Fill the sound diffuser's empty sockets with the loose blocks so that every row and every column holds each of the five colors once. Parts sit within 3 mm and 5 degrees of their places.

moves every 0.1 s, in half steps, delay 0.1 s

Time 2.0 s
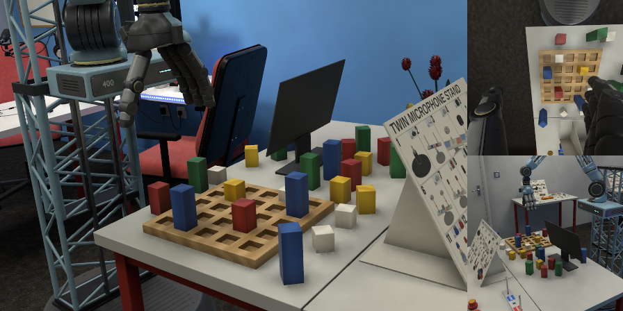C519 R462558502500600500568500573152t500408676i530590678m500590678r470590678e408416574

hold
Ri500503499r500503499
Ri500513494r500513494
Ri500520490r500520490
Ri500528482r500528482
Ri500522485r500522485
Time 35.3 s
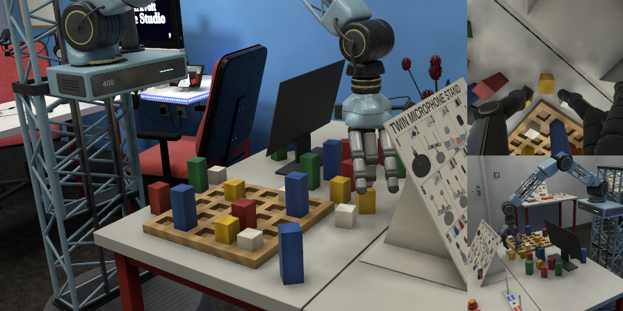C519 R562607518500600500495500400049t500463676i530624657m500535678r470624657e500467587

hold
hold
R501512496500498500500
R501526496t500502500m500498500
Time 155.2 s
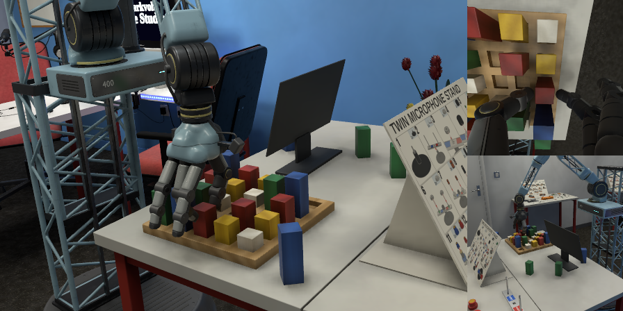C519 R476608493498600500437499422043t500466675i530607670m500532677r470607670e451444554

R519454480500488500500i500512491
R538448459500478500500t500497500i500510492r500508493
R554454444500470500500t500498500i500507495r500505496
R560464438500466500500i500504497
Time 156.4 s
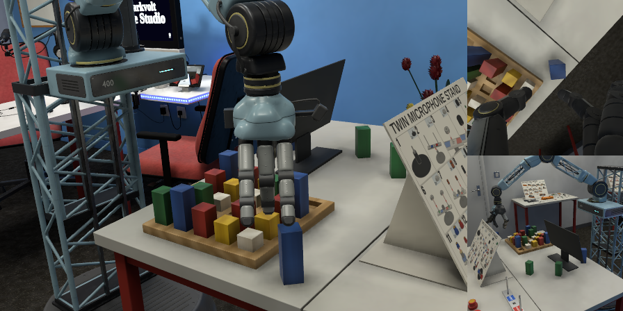C519 R508591459500600501496501400049t500462676i530622660m500535678r470625657e454459542

R532520467498482499500e513548475
R518524482498490501500
R506514494
R502506499
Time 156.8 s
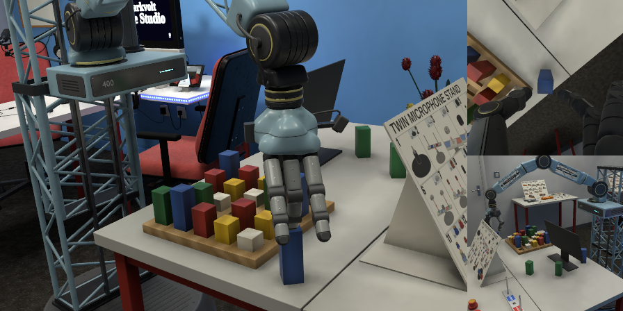C519 R515596453499600500508501400049t500462676i530622660m500535678r470625657e457471537

R498500501499500498500
hold
hold
R500514500
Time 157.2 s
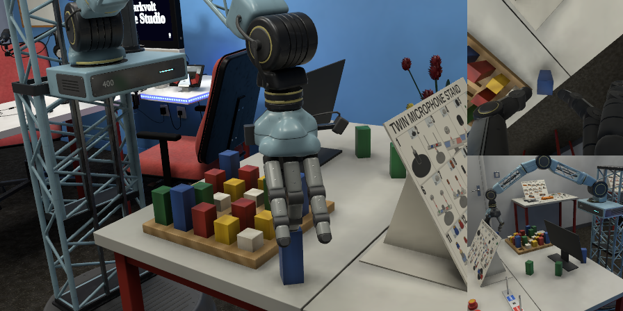C519 R515596453500600500508500400049t500462676i530622660m500535678r470625657e457471537

R500528500t500502500i500503497m500498500
R500534500t500505500m500495500
R501528502
R501518502t500505500m500495500
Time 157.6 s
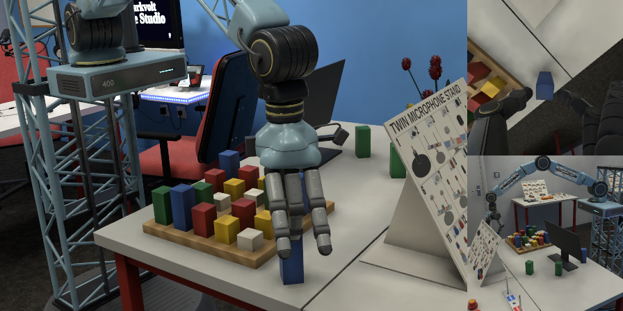C519 R515601453500600500508500400044t500465676i530621660m500532678r470625657e458474536

R500510500t500505500m500495500
Rt500505500m500495500
R500500500t500505500m500495500
Rt500505500m500499500
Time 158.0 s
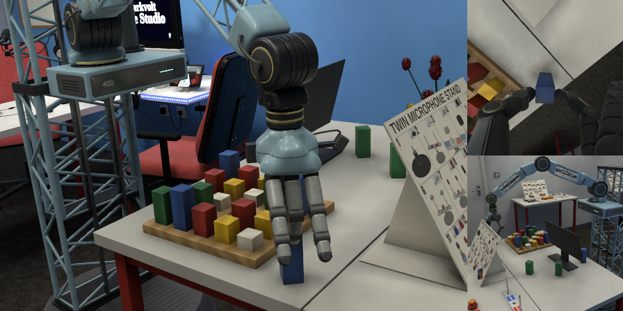C519 R515603453500600500508500400034t500470676i530621661m500527678r470625657e458475535

R500498500t500507498i500502498m500488496r500498502
R501484502t500515495i500499501m500475490r500495505
R497466505498496499500t500521492i500495504m500464484r500493506
R492444523497484497500t500521492i500493505m500466485r500492507
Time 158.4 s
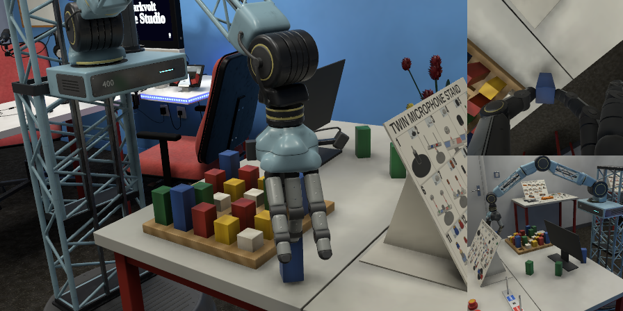C519 R515601453500600500509500400030t500472676i530619662m500526678r470622660e458474535

R489432545497474497500t500522491i500492506m500465485r500492506
R484430563497470497500i500492506r500492506
R481438575499468496500t500522492i500492505r500492506
R477446582499468496500i500495503r500492505
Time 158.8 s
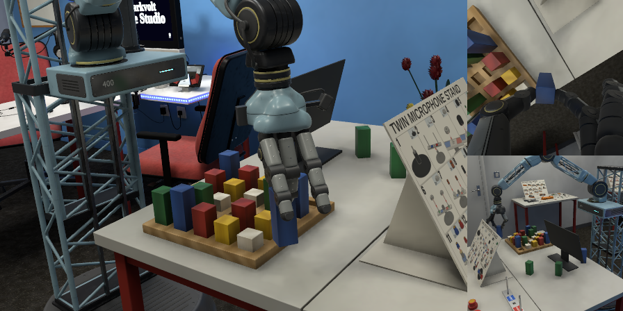C519 R512588464503600497527496404029t500473675i530611669m500525678r470612667e452458542

R478452586498468494500
R477460591500468494500i500496502r500498501
R476470591501466496500i500495503r500496502
R475486589501466496500i500495503r500495503
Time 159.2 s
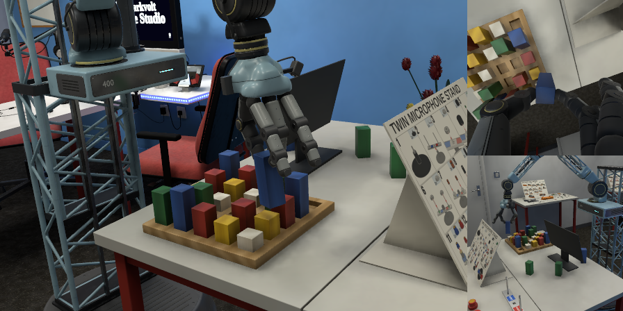C519 R507578482508600497550493413029t500473675i530605672m500525678r470606671e442440553

R477502589501466496500i500496502
R478530580503468495500r500496502
R483554566503470495500e472502483
R488568543501476496500i500498501
